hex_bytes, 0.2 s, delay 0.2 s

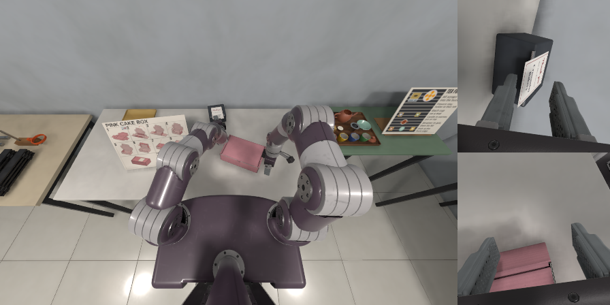R 221 752 350, 10 99 -11, -43 -6 -90, 86. L -84 760 679, -20 38 90, -8 -93 37, 40. Base. Head 0 60. Camera 867, 0 87 50, 100 0 0

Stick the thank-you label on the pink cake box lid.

7FD7FC8018008008001617F87F781480080080091D800800800800800
